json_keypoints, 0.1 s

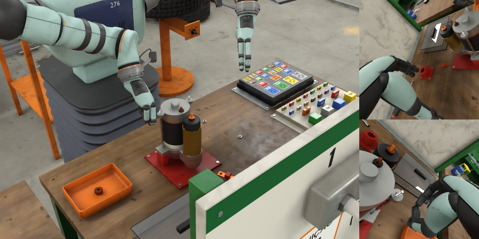R 421 -90 170, 0 0 -100, 97 -22 0, 1, tips 15 29 90, 16 47 92, 5 38 53. L 444 212 252, 0 0 -100, -77 64 0, 81, tips 13 10 103, 18 -89 104, 3 -90 105. Base. Camera 1133 -520 795, -64 48 -60, 62 79 -3
{"right": {"points": [420.3, -89.7, 290.4, 410.7, -87.6, 170.4, 431.1, -92.3, 170.5], "thumb": [14.7, 28.8, 90.4], "index": [15.7, 47.0, 91.8], "middle": [5.4, 37.6, 53.2]}, "left": {"points": [443.9, 212.0, 371.7, 404.9, 244.3, 251.8, 482.3, 180.0, 251.6], "thumb": [12.6, 10.3, 103.2], "index": [17.9, -89.5, 104.1], "middle": [3.5, -89.5, 105.2]}, "base": [0.0, 0.0, 0.000]}

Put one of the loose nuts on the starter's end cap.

{"right": {"points": [420.0, -72.3, 322.1, 411.3, -68.5, 202.1, 429.6, -76.9, 202.2], "thumb": [15.7, 35.5, 87.0], "index": [16.8, 41.0, 88.5], "middle": [5.4, 37.7, 53.2]}, "left": {"points": [443.8, 212.0, 371.8, 404.9, 244.1, 251.9, 482.3, 179.9, 251.7], "thumb": [12.7, 10.3, 103.2], "index": [17.9, -89.4, 104.1], "middle": [3.5, -89.7, 105.1]}, "base": [0.0, 0.1, 0.000]}
